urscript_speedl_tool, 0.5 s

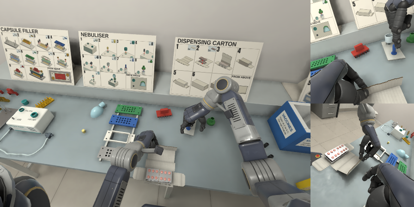R 163 578 340, 6 98 -17, -99 5 -11, 48, tips 15 4 124, 15 90 125, 6 43 74, -10 40 66, -22 39 60. L 5 640 297, 41 91 6, -3 8 -100, 0, tips 15 -41 124, 16 -53 126, 6 -44 67, -9 -40 59, -21 -40 54. Base. Camera 1511, 0 76 65, 100 0 0

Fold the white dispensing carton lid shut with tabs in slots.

speedl(in_tool([0.000, 0.000, 0.000, 0.00, 0.00, 0.00]), a=5) # right
rq_move(128) # right
set_thumb([0.000, 0.000, 0.000]) # right
set_index([0.000, 0.000, 0.000]) # right
set_middle([0.000, 0.000, 0.000]) # right
set_ring([0.000, 0.000, 0.000]) # right
set_little([0.000, 0.000, 0.000]) # right
speedl(in_tool([0.057, -0.033, 0.028, -0.05, 0.02, 0.10]), a=5) # left
rq_move(255) # left
set_thumb([0.000, 0.000, 0.000]) # left
set_index([0.000, 0.000, 0.000]) # left
set_middle([0.000, 0.000, -0.006]) # left
set_ring([-0.001, -0.001, -0.002]) # left
set_little([-0.001, -0.002, -0.004]) # left
set_base([0.000, 0.000, 0.000])
